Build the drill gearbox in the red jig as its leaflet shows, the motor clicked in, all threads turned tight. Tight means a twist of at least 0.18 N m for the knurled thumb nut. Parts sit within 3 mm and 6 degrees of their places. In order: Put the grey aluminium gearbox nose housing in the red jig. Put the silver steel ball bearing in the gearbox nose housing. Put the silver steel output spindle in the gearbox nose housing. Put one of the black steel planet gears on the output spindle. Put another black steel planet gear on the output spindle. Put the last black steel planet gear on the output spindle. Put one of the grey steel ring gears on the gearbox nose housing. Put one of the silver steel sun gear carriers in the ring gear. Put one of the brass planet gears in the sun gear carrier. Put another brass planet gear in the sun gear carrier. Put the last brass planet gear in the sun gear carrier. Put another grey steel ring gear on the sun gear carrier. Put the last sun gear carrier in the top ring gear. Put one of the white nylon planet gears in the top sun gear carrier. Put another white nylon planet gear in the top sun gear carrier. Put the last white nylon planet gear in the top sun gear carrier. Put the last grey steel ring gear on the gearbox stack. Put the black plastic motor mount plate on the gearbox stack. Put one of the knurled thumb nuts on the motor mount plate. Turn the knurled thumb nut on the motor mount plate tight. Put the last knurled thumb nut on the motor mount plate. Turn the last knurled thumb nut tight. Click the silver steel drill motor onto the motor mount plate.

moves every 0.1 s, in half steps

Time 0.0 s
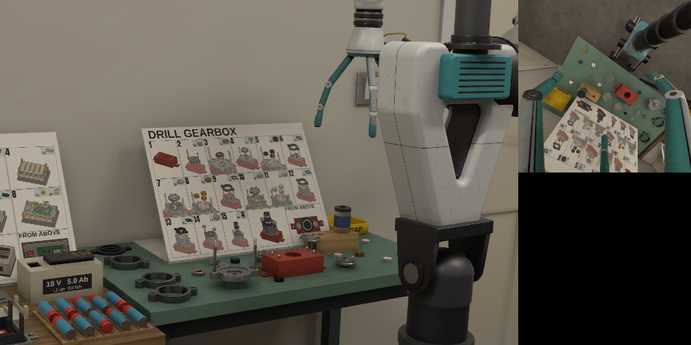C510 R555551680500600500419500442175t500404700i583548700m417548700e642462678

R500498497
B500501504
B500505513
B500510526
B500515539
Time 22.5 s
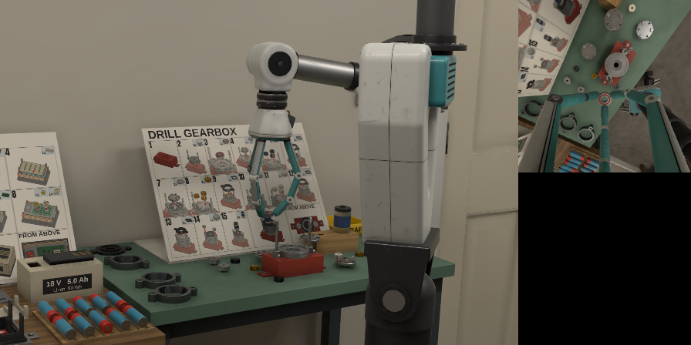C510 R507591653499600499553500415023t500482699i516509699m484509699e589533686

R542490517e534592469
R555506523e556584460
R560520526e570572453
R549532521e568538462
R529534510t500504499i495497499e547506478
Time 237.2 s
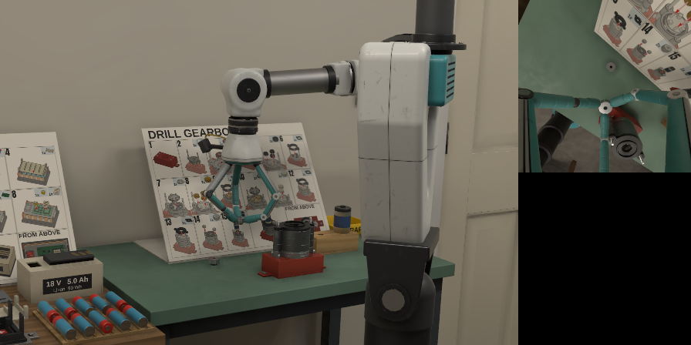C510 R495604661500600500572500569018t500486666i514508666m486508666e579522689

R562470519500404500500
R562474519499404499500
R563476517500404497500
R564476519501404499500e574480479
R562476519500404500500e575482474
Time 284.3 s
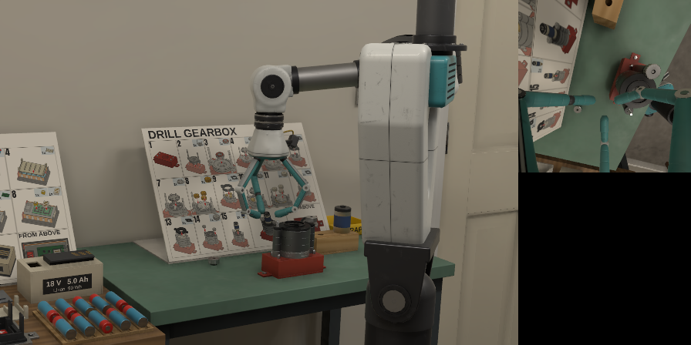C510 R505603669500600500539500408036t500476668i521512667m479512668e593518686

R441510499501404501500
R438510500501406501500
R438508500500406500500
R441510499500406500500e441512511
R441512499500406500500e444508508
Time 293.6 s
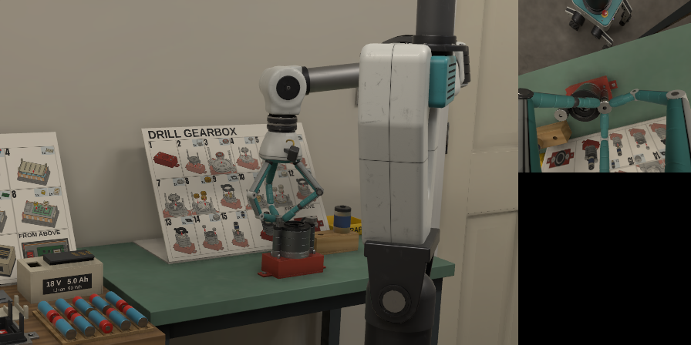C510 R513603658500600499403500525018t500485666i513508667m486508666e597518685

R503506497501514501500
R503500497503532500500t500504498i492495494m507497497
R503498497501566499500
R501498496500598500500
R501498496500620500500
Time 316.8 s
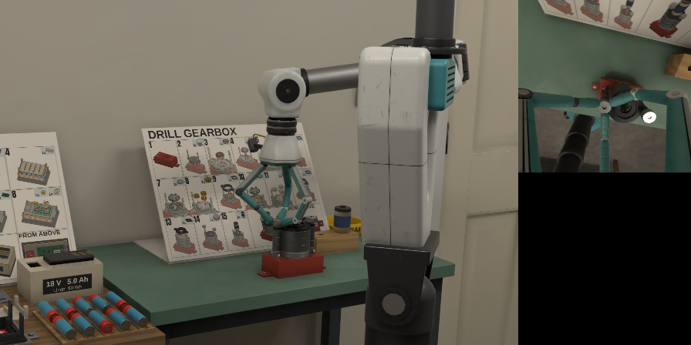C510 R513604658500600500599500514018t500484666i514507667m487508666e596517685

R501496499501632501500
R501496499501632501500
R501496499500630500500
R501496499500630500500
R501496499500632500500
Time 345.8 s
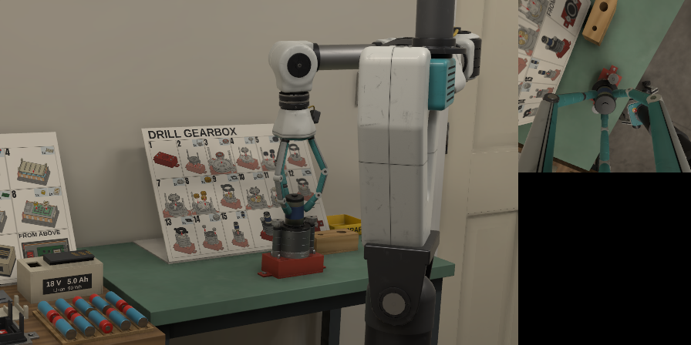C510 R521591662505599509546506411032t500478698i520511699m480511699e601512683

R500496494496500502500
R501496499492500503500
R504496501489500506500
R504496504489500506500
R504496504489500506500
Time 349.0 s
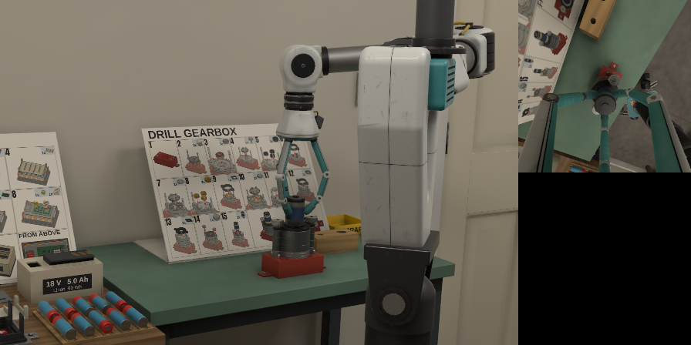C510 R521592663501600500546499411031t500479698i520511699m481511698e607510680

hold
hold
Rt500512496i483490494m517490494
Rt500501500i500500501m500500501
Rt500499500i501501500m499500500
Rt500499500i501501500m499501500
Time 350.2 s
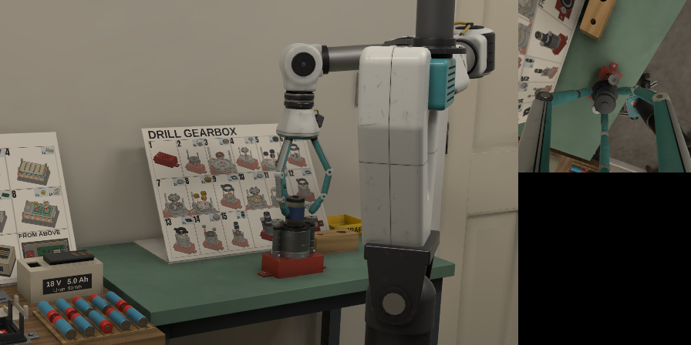C510 R521591663500600500546500411056t500465699i530518699m470517699e607510680

hold
Rt500499500
R501484499
R501460499
R501430496
R503406494
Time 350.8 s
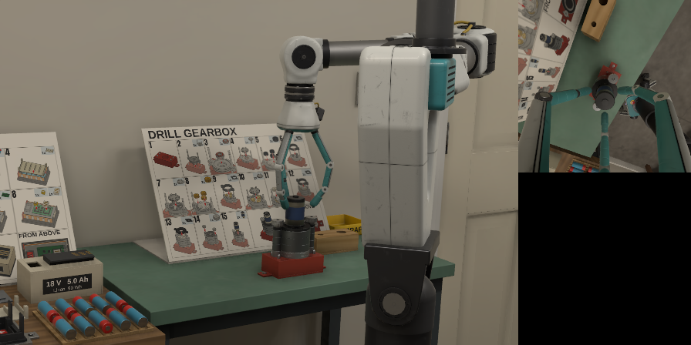C510 R521586663500600500546500411059t500464699i531518699m469518699e608509679

R511400480
R524406459e518502492
R533424444
R536446441
R529468454
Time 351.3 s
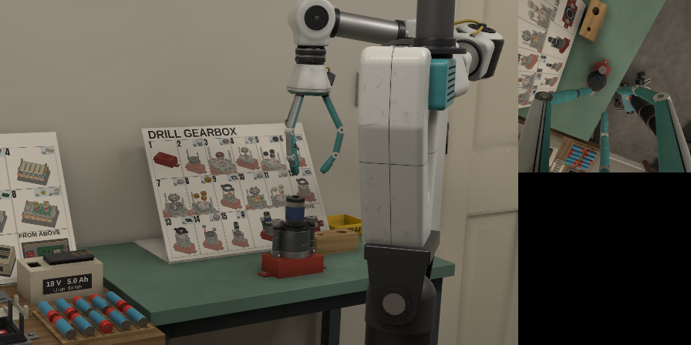C510 R526568656500600500546500411059t500464699i531518699m469518699e610510678

R517486472500500500500
R507494487
hold
hold
hold
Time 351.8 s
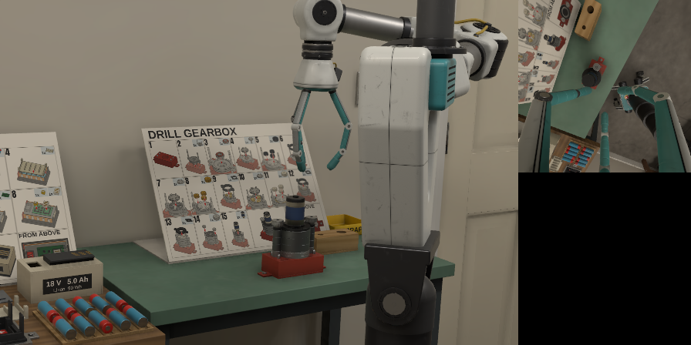C510 R528567653500600500546500411059t500464699i531518699m469518699e611509677

hold
hold
hold
hold
hold
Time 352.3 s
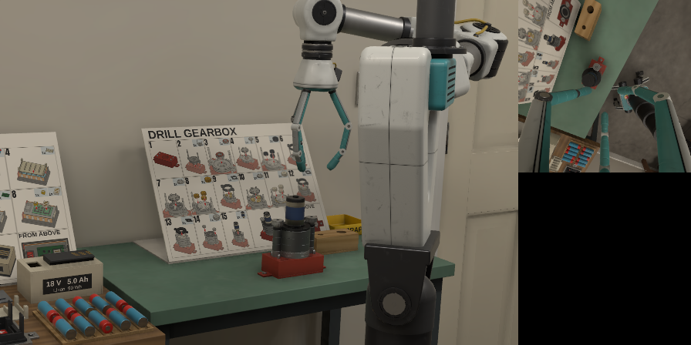C510 R528567653500600500546500411059t500464699i531518699m469518699e611509677

done
